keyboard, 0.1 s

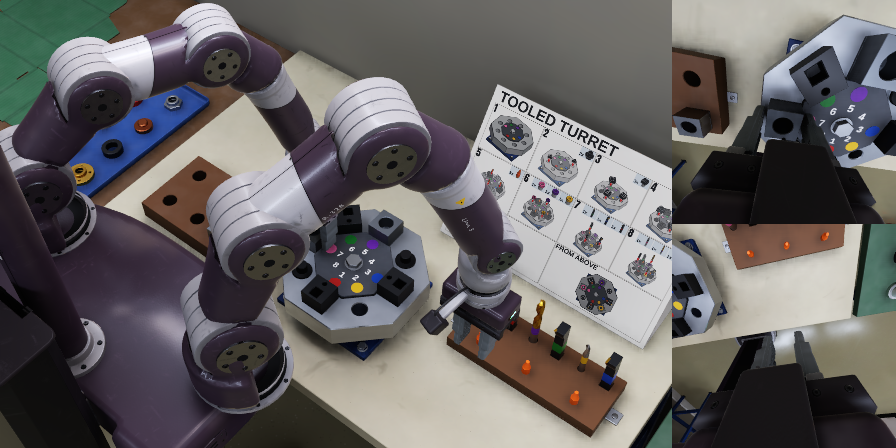R 150 1104 687, -1 100 0, 77 0 -64, 30. L -88 1252 1008, 0 100 0, 77 0 -63, 55. Base. Camera 1362, -3 77 63, 100 4 0

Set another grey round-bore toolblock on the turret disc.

R> d13 r2 w2 x1 L> r11
